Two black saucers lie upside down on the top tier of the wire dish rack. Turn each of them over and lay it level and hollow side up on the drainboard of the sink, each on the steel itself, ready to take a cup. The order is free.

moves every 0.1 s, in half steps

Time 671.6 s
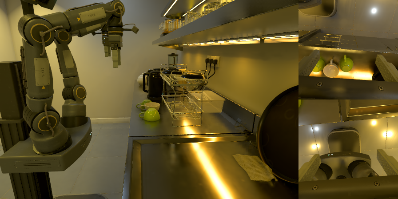C516 R463528461500600500506500400110e404493415 L426522584500600500494500600110e369492539

R498498498 L498498498
L502500498502504498500
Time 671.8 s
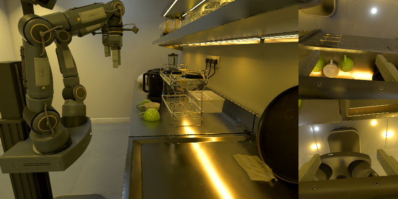C516 R463528461500600500506500400110e404493415 L426522584500600500494500600110e369492539

L510502499502508498500
L524504497503518494500
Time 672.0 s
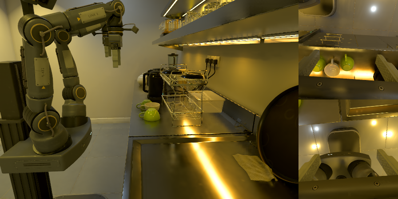C516 R463528461500600500506500400110e405493415 L427522584501600501498499600110e369492539

L540504495507530489500
L559508492510546484500
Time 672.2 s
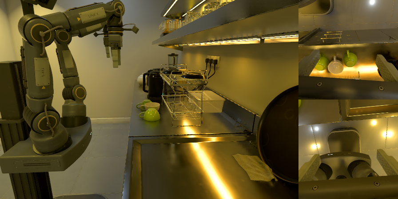C516 R463528461500600500506500400110e405493415 L432523584506600503510496599110e369492540

R498500498 L577510489513560480500
L593512489517570475500
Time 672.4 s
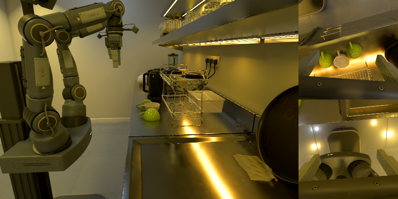C516 R463528461500600500506500400110e404493415 L441524583514599506532490594110e369493542

L601512488521576475500
L609514487527580474500
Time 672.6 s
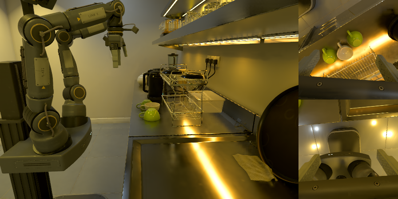C516 R463528461500600500506500400110e404493415 L452526582525597508556479580110e370493545

L609514487531578474500
L608512489535576475500
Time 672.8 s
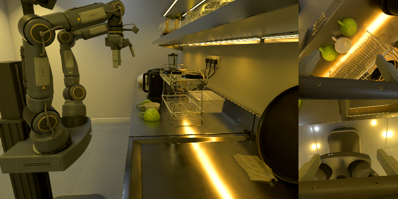C516 R463528461500600500506500400110e404493415 L461527581533594510569469565110e371494549

L608512489539574476500
L606512492545572478500
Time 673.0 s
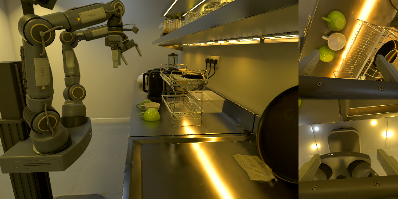C516 R463528461500600500506500400110e404493415 L472528580543589512580456540110e373494552

L608510493549572477500
L607508497552568479500
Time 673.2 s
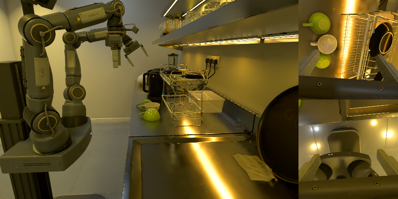C516 R463528461500600500506500400110e404493415 L483530579553583514583445510110e377495555

L607510499558566480500
L603510502560560482500
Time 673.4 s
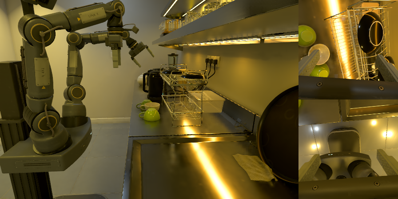C516 R463528461500600500506500400110e404493415 L497531579564575517576441472110e381496559

L604510504564556483500
L606510508570554482500
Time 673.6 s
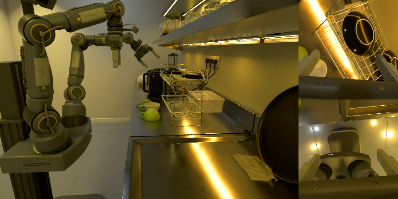C516 R463528461500600500506500400110e404493415 L508532580572567520564447445110e386498562

L606508508572552484500e562526542
L600508510571546486500
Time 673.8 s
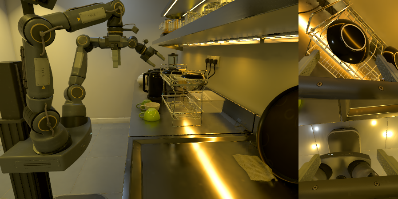C516 R463528461500600500506500400110e404493415 L517533580577560521553457427110e393500566

L593506514569540487500
L580504509561534488500
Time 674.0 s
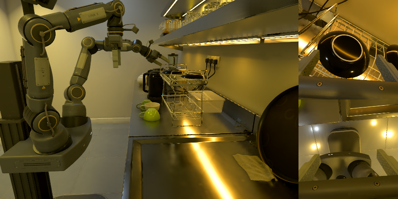C516 R463528461500600500506500400110e404493415 L527534581583551523539475412110e399503569

L564504507549526489500
L544502508535518491500
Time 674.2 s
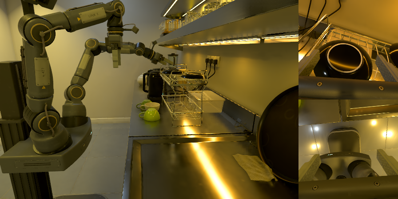C516 R463528461500600500506500400110e404493415 L534535582587544523529490405110e404506571

L525500505522510495500
L512498502512504496500
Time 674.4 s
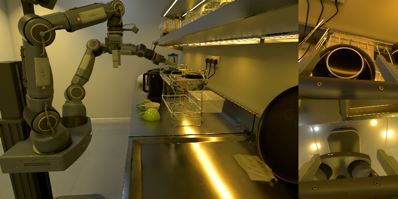C516 R463528461500600500506500400110e404493415 L538535582589540522525499403110e407507572

hold
hold
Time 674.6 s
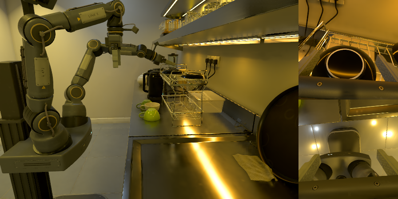C516 R463528461500600500506500400110e404493415 L538535583589539523525500403110e407507572

L496498499500500500500
hold
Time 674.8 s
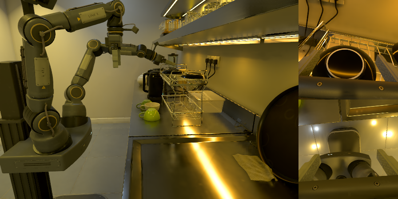C516 R463528461500600500506500400110e404493415 L538535583589539523524500403110e407507572

R498498498500500500460
R498498498500500500460 L502504502
